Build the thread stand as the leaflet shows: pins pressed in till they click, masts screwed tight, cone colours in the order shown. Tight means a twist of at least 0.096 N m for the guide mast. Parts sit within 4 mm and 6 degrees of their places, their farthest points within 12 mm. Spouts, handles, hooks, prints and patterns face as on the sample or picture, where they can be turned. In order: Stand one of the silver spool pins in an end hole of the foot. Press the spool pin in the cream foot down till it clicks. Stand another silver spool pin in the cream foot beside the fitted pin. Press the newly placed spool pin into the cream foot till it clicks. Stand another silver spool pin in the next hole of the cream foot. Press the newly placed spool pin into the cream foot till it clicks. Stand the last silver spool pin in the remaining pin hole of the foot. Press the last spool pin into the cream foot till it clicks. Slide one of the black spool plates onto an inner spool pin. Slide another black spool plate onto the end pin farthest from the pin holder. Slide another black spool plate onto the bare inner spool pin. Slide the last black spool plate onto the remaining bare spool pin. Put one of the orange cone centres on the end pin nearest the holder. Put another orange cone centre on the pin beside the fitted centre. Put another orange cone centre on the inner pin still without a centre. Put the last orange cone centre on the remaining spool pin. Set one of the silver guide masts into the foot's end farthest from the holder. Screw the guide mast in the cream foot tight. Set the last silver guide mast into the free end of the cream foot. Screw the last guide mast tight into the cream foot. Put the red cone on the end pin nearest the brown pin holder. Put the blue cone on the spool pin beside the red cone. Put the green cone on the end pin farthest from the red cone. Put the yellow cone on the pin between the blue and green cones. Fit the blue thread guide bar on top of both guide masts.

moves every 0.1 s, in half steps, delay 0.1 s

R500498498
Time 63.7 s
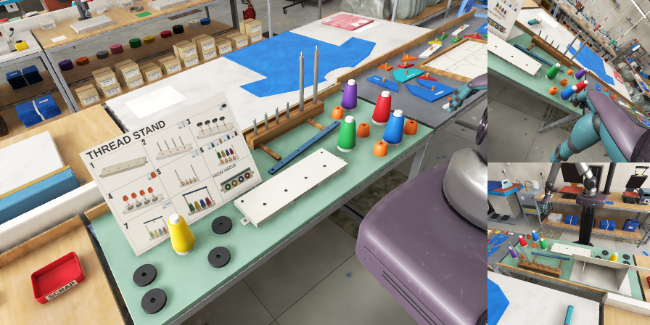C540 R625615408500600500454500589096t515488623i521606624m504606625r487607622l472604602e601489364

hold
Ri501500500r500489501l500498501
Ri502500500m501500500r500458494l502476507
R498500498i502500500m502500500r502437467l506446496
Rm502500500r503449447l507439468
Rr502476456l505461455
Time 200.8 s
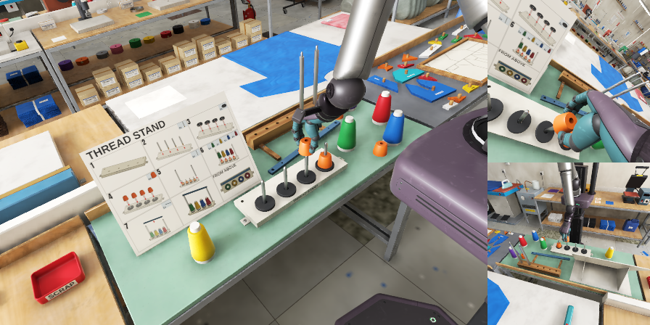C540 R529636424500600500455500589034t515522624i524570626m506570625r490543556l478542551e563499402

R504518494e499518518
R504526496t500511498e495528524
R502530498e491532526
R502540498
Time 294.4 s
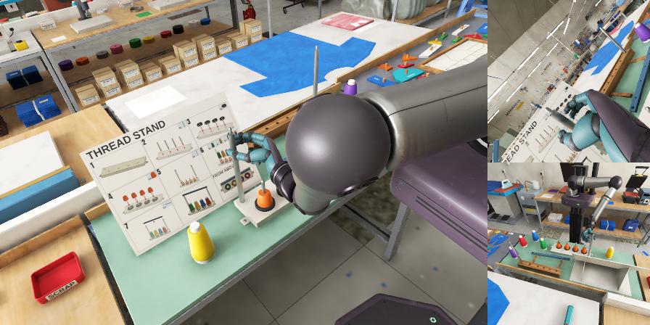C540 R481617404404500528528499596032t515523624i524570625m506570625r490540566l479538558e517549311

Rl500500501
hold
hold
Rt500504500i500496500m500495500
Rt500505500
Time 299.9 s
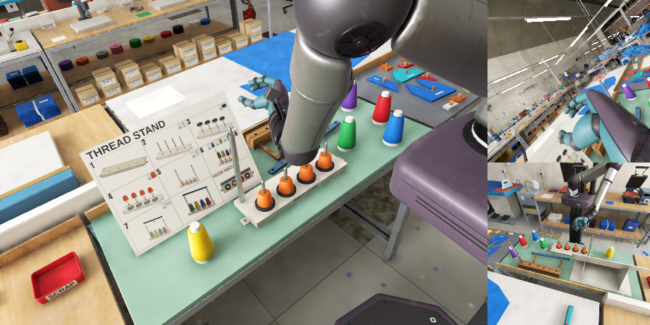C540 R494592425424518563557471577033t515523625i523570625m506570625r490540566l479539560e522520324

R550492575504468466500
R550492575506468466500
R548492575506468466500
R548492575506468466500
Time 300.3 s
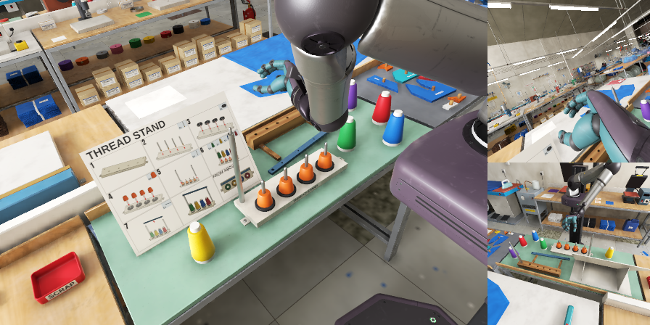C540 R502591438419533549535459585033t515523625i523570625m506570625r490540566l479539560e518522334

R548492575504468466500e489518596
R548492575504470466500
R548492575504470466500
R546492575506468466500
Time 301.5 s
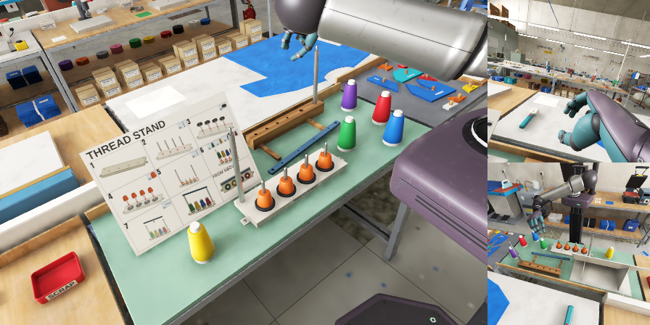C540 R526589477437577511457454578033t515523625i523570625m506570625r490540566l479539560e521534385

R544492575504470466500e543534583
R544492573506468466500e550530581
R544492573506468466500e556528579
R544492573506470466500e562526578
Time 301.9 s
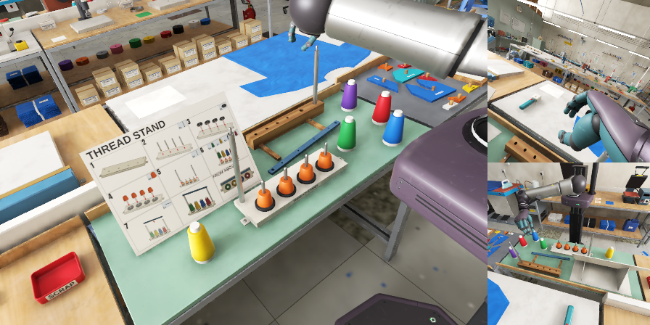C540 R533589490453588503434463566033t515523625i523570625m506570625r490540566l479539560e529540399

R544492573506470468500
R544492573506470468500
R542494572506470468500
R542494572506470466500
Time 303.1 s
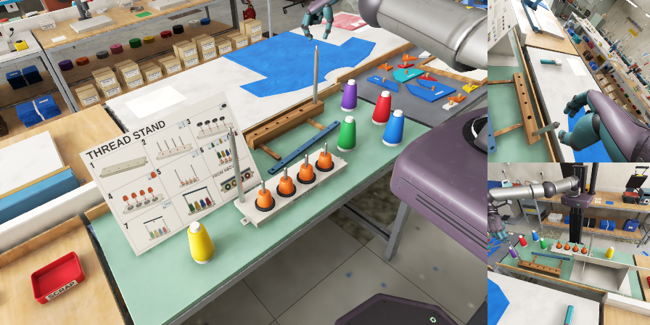C540 R553597521501600499404501526033t515523625i523570625m506570625r490540566l479539560e569551430

hold
hold
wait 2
R500498496
R498498496
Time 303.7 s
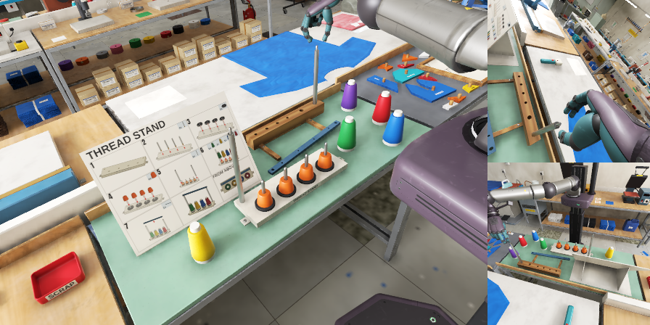C540 R552598521500600499404500527033t515523625i523570625m506570625r490540566l479539560e568551430

hold
hold
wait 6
R502514496
R502532494502502500500
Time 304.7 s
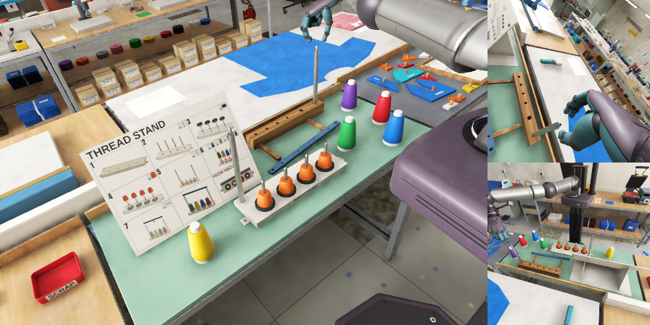C540 R552598520500600499404500527033t515523625i523570625m506570625r490540566l479539560e568551430

R500560494
R498576496
R500582496
R502576498
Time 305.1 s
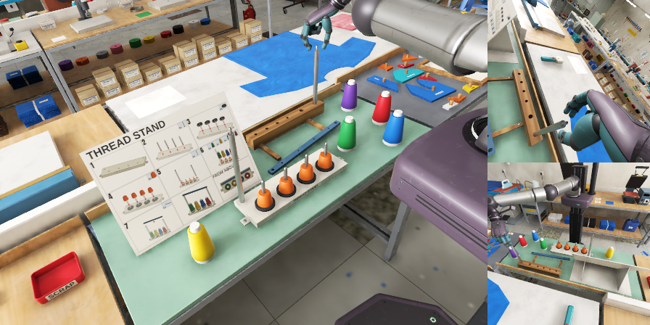C540 R552607520500600500404500527033t515523625i523570625m506570625r490540566l479539560e565555429

R502558496
R502542498
R502522496
hold
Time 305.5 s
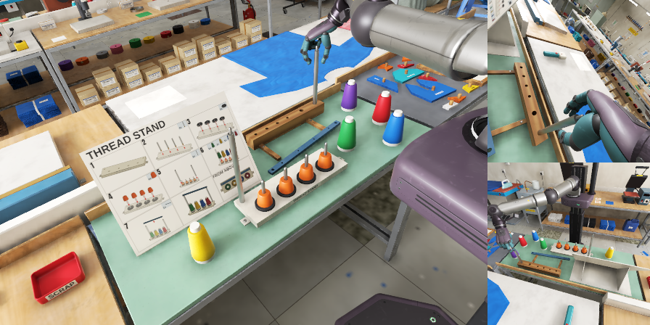C540 R552618520500600500404500527033t515523625i523570625m506570625r490540566l479539560e566561429

hold
hold
Rt500506500i500495500m500495500
hold
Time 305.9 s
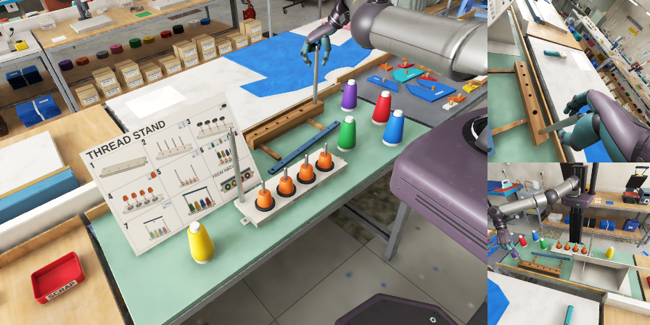C540 R552620520500600500404500527032t515523625i523570625m506570625r490540566l479539560e566562429

Ri500495500m500495500
Rt500505500i500495500m500495500
Rt500504500i500495500m500495500
Rt500504500i500495500m500495500
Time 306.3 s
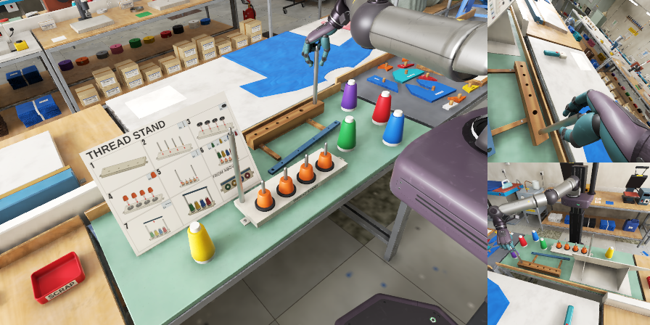C540 R552620520500600500404500527018t515530625i523563625m506563625r490540566l479539560e566562429

Rt500505500i500495500m500495500
Rt500505500i500495500m500495500
Rt500500499i500495500m500495500
Rt500505498i500498499m500498499
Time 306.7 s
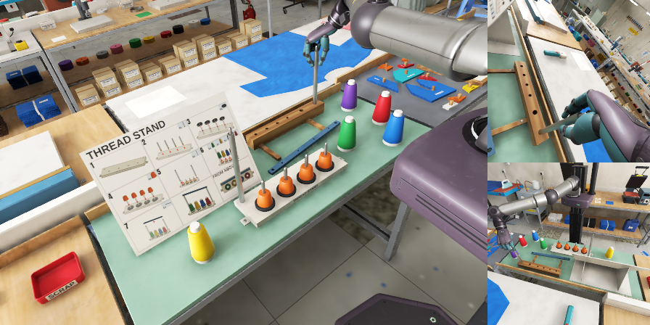C540 R552620520500600500404500527011t515533625i524559626m507559626r490540566l479539560e566562429

Rt501513496i499496498m499496497r500500498l500500498
Rt502520493i499495497m499495496r500500497
Ri499493497m499493496l501500497
Rt501516494i498491497r500500497l501501497
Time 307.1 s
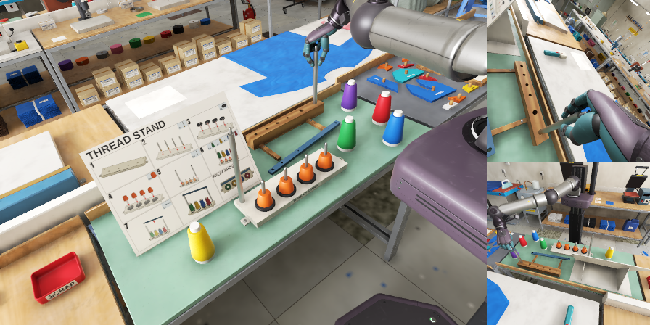C540 R552620520500600500404500527008t515536624i524559625m506558625r490540564l479539558e566562429

Rt501515495r500500497
Rr500500497l500500498
Rr500500497l500500498
hold
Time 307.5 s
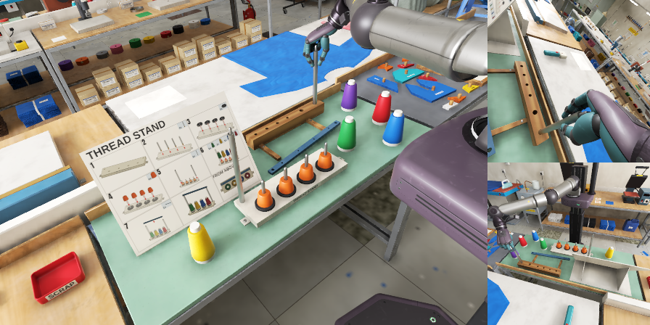C540 R552620520500600500404500527007t515536624i523559625m505558624r490540560l479539555e566562429

Rr500501497l500501498
hold
Re508480506
Rr499501499l500501499e512468505
Re516458505
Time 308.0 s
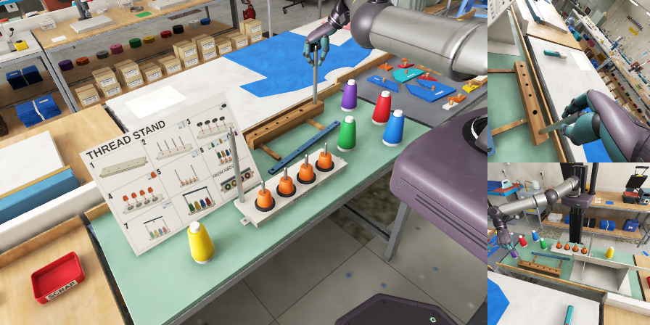C540 R552620520500600500404500527007t515536624i523559625m505558624r490541557l479540553e566561429

Re516462505
Rr500501499l500501499e516464505
Re516464505
Re516462505
Re541416510
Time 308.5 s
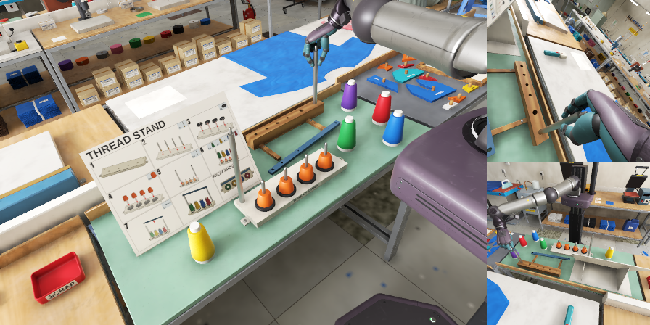C540 R552620520500600500404500527007t515536624i523559625m505558624r490542556l478542551e566559429

Re549416513
R498496498e548440509
Re540462506
Re536476506
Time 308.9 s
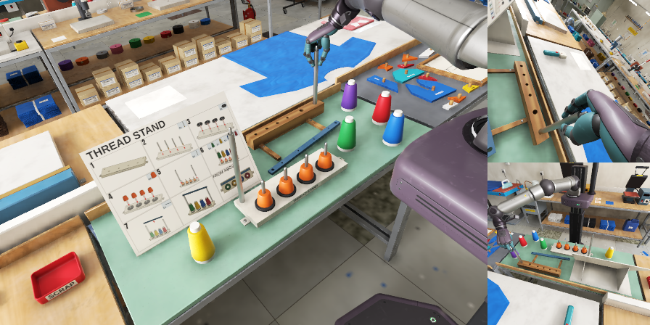C540 R552620520500600500404500528007t515536624i523558625m505558624r490542556l478542551e572547431

Re534482506
Re534486506
Re536488506
Rt500515495i498490496m501494498
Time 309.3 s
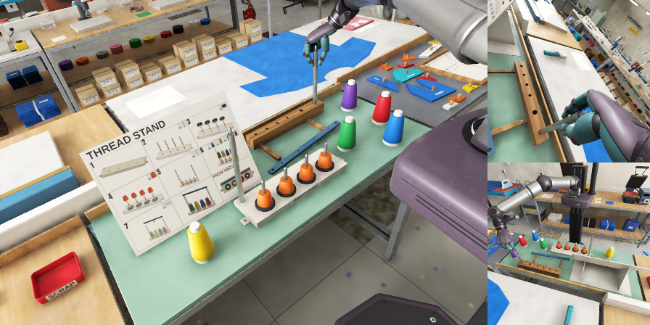C540 R552620520500600500404500527007t515536624i523558625m505558624r490542556l478542551e578542431

hold
hold
hold
R500482496
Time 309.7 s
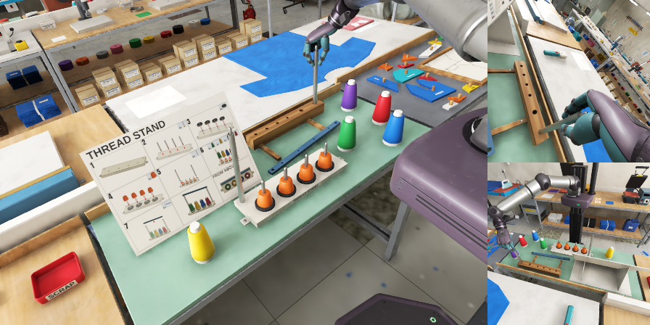C540 R552620520500600500404500527008t514535624i523558625m507558625r490542556l478542551e581541432

R500464496
R500436496
R500418494
R499404484500496500500
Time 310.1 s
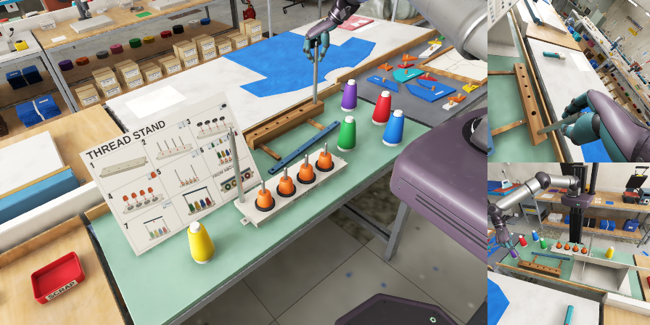C540 R552615520500600500404500527008t514535624i523558625m507558625r490542556l478542551e581538431

R498408466500490500500e499430478
R495432440500482500500
R495462416500476500500
R492486399498470500500
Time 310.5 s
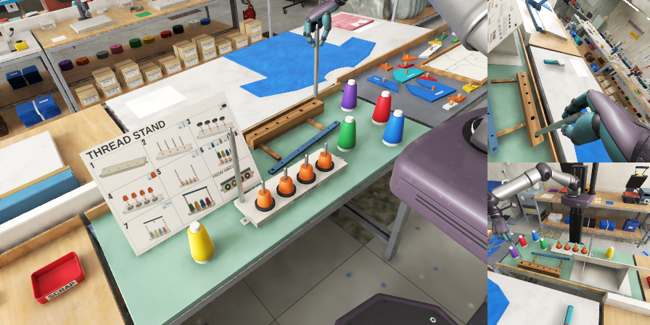C540 R552600515500600501403500523008t514535624i523558625m507558625r490542556l478542551e580526427

R492496393498468500500
R490500391498468500500t502516495m499493497
R492500393500468500500
R490502393500468502500
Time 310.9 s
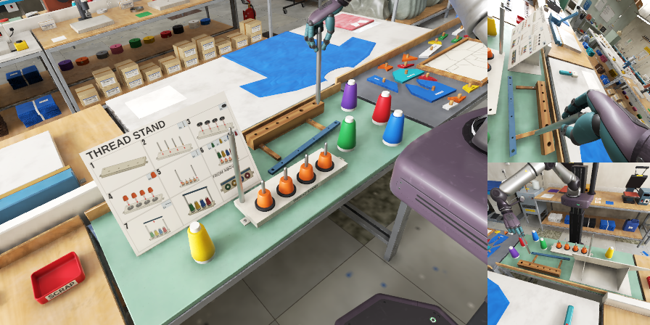C540 R550599498500600500400500505008t514535624i523558625m507558625r490542556l478542551e578512419

R492502393500468500500
R492502393498468500500e498454462
R494500393498468500500
R492500393498468500500
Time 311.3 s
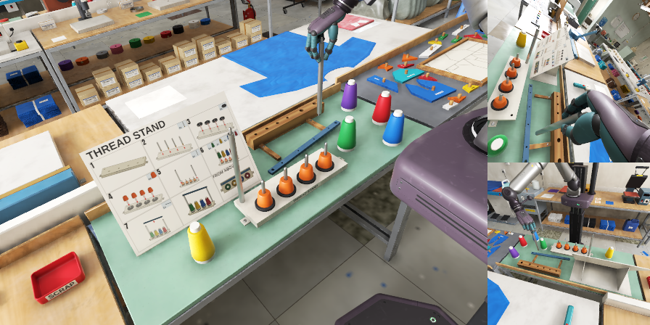C540 R548599480500600501401500485008t514536624i523558625m506558625r490542556l478542551e576502411

R492502393498468500500
R492510395498470500500
R493524403498472500500
R494548428500478500500
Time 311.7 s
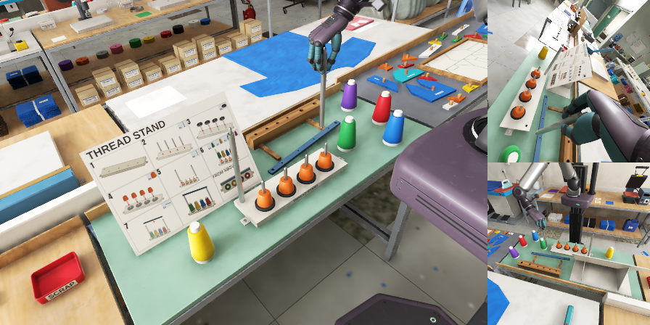C540 R547600461500600500406500467008t514536624i523558625m506558625r490542556l478542551e576495404

R497566454500486500500
R501566478
R503552490
R502528496
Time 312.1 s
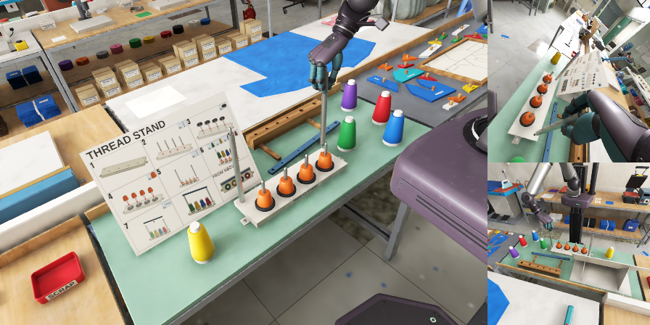C540 R546610451500600500410500457008t514536624i523558625m506558625r490542556l478542551e574496405

hold
hold
hold
hold
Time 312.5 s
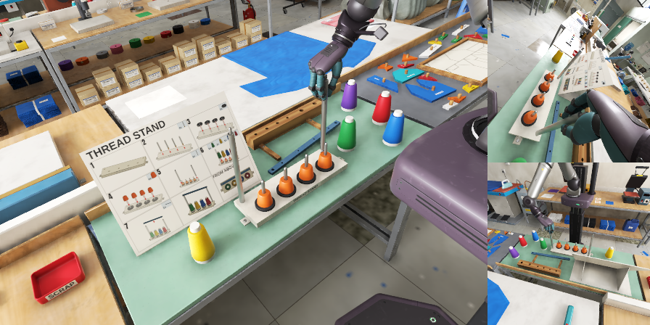C540 R546614451500600500410500457008t514536624i523558625m506558625r490542556l478542551e574498407

Rt503516495
hold
hold
R504502500502498502500
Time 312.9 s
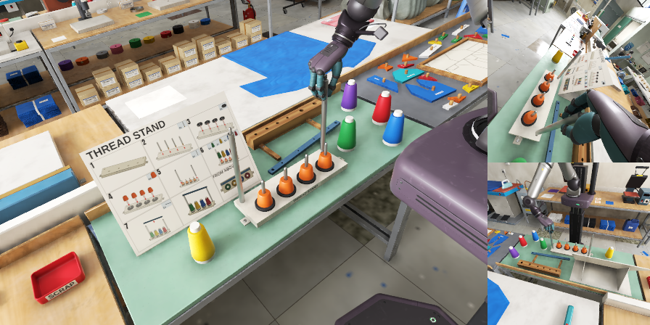C540 R546614451500600500410500457008t515536624i523558625m506558625r490542556l478542551e574498407

R506506502
R506506502504500502500
R504502502502500502500e510502507
hold
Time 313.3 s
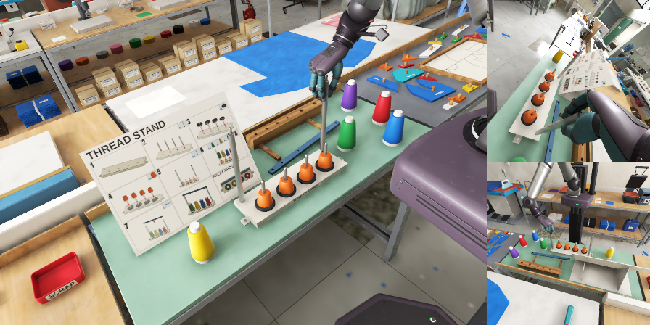C540 R546615452499600501410499457008t515536624i523558625m506558625r490542556l478542551e574498407

hold
hold
hold
hold
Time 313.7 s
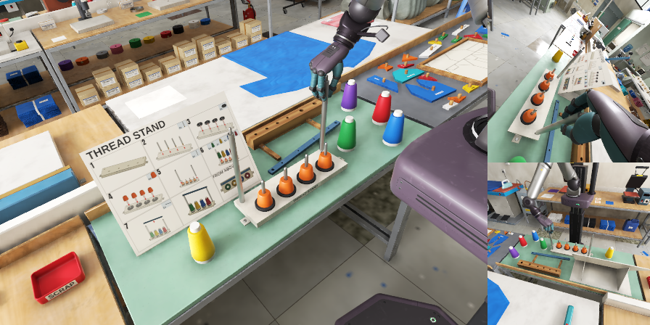C540 R546615452498600501410499457008t515536624i523558625m506558625r490542556l478542551e575498408

R502502498
R504508498
R504512498
R502512498
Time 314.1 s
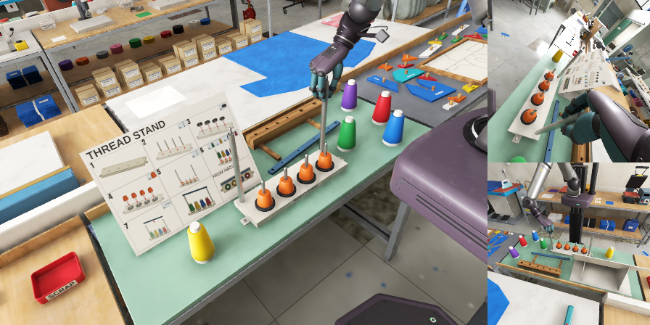C540 R547615452498600501410499457008t515536624i523558625m506558625r490542556l478542551e575498408

hold
hold
R502498498
hold
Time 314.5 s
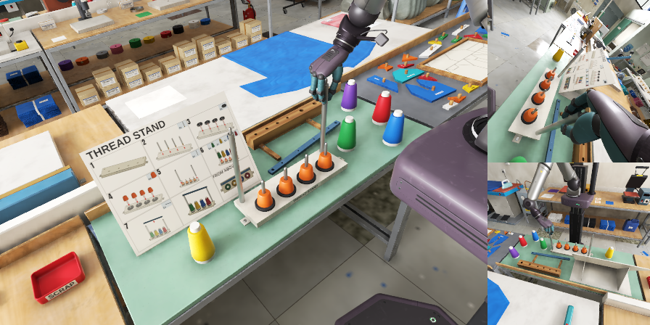C540 R547617452498600501410499457008t515536624i523558625m506558625r490542556l478542551e575499409

hold
R502498498t502514495
R502500498t502513495
R500502498i499491497m500494497
R500502498500504500500t502512496
R500502498500522500500
R500502496500548500500t501512496i498492497m500495498
R500502496500584500500
R498502496500610500500
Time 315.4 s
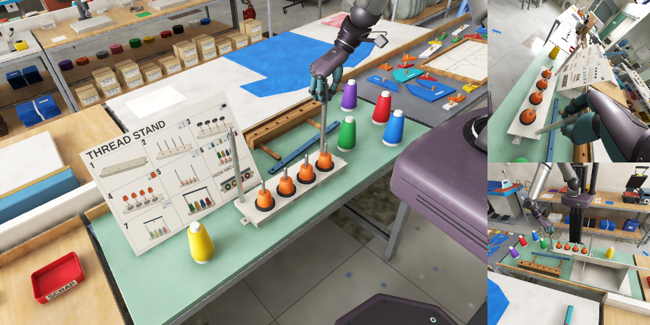C540 R546617452498600501406499467008t515535624i524558625m506558625r490542556l478542551e575498408

R498502498500620500500
R498500498502618500500e522460457
R500500498500610500500
R500502496500600500500t502514496i499494498m500497499e484476461
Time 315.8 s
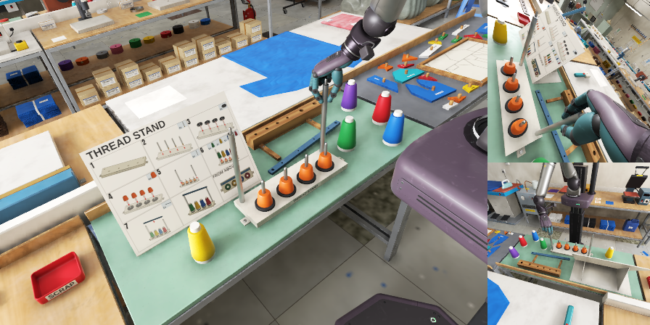C540 R546617452499600502405499532008t514534624i523557625m506557624r490542556l478542551e578491400

R500502496498590500500e429488448
R500502496500588498500
R500502496500592498500
R500502498500598498500
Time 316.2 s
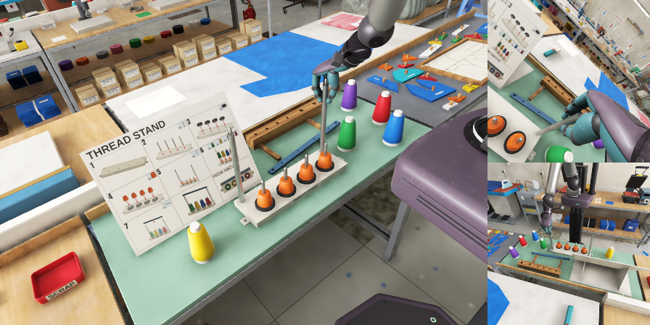C540 R546617451501600501438499578008t514534624i524557625m506557625r490542556l478542551e570487392

R500504498500604500500
R500502498500608500500
R500502500502614498500t504513496m500495498
R498502500502622498500e350608385
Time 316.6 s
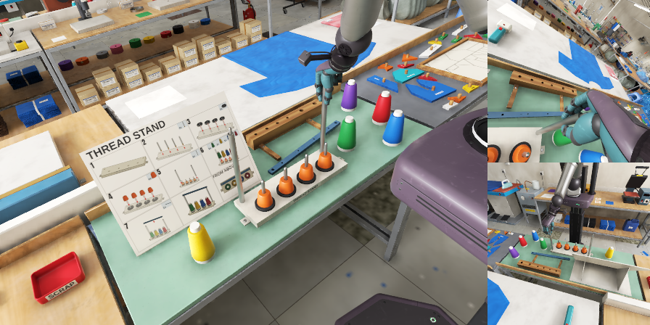C540 R546618451502600500493500600008t514535624i524557625m506558625r490542556l478542551e547492376

R498502500502630498500
R498502500502636500500
R498502502502638500500
R498502502500638500500
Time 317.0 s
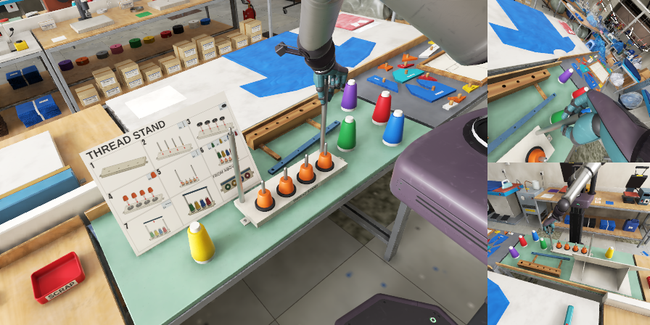C540 R546618452502600499563500577008t514535624i524557625m506558625r490542556l478542551e524510360

R500502502500636500500
R500502502500636500500
R502502502500636500500
R502502502498636500500
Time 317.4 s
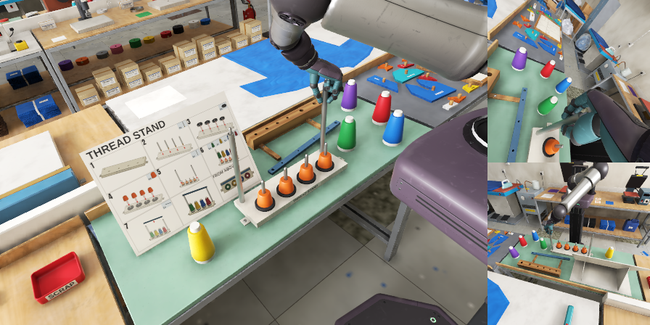C540 R546618452501600499600499507008t514535624i524557625m506558625r490542556l478542551e518526369

R502502500498630502500
R502502500498610502500
R502502500498582502500t505512496i498492497
R502502500498548500500
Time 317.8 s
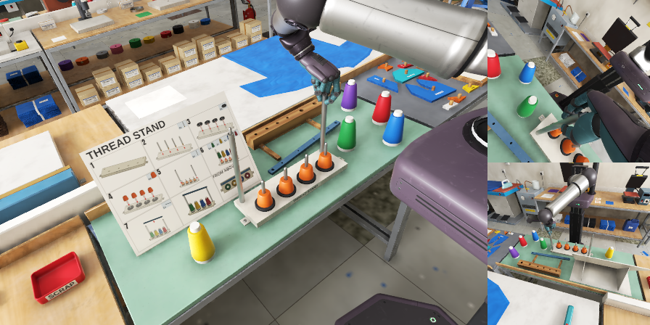C540 R546618452500600498576499435008t514536624i524558625m506559625r490542556l478542551e523533387

hold
hold
hold
R502498500502500502500
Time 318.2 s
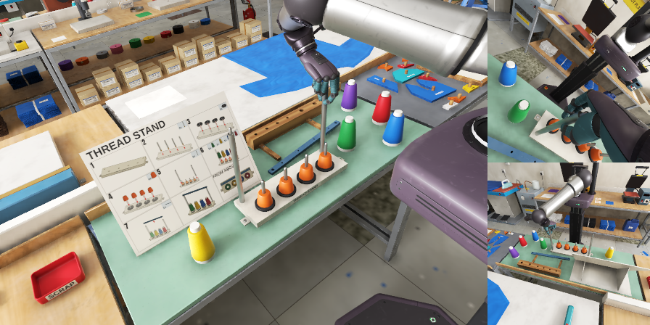C540 R546618452500600497561498421008t516536624i524558625m506558625r490542556l478542551e526534392

R502496500
hold
R502496500t502511497
hold
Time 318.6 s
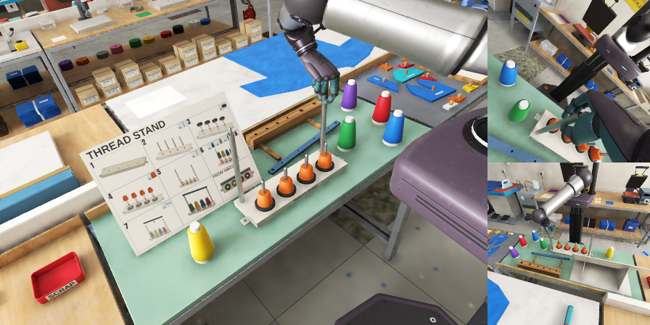C540 R546617452499600498561499421008t516536624i524558625m506558625r490542556l478542551e526533392

hold
R502496500t501506499i499496499m500497499
R502494500t500500499i501500500m500499500
Rt500498500i500502500m500502500
R502494500500496500500t500496500i500504500m500504500
R502498498500478500500t500490500i500509499m500510499r500499502l500499501
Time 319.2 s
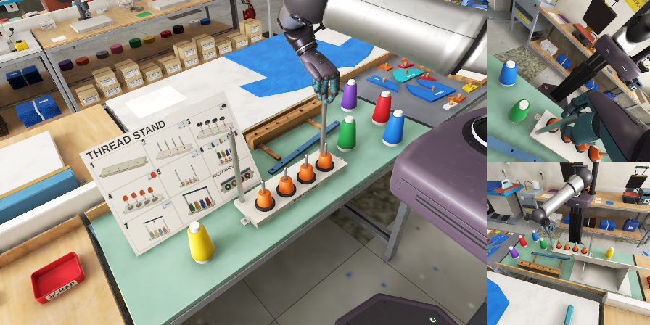C540 R546617452499600498561499421011t516534624i525560626m506560626r490542556l478542551e526533392

R502500498502452500500i500509499m500510499r500497503l501498505e478502463
R502502496502418500500t500494500i499506500m500506500r500498506l500499503
R502500496502392500500i499502500m500501500r500499504l501498504
R502500496502374500500r500500503l501498503
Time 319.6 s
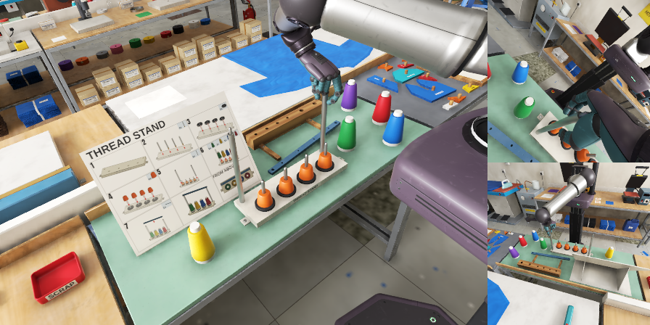C540 R546617452499600499578500438029t515525624i524569625m506570625r490540560l478540554e523532386

R504498496502368500500i500499500r500500502
R504498496502366500500r500500502l500500502
R502498498502366498500r500500502
R502500498502366498500r500500502l500500501
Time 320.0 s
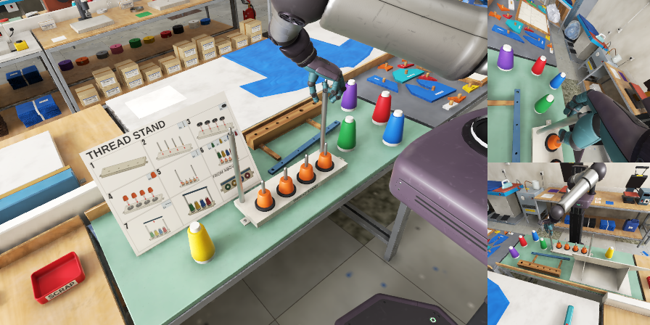C540 R546617452499600499600501510030t515525624i523569625m506569625r490540563l479538557e519524368

R502500498502368500500r500500502l500500502
R504500498502368500500
R504498498502368500500
R504500498502376500500
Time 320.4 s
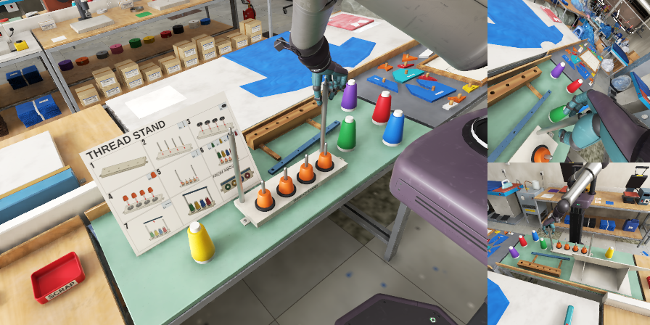C540 R546617452500600499563501578029t515525624i523569625m506569625r490540566l478539560e525509361

R502498498500386502500
R502498498500396502500
R500496500502404502500e644442602
R500496498502408502500e641460594
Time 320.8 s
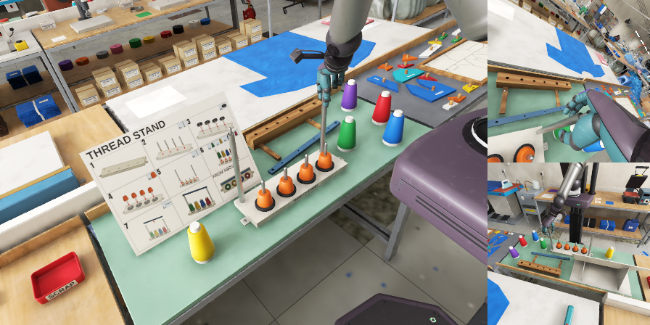C540 R546618452501600499497501600029t515525624i523569625m506569625r490540566l478539560e547492376

R500496498500412504500
R500496498500418504500e642486580
R502494502500424504500
R502494500500428502500e603506554
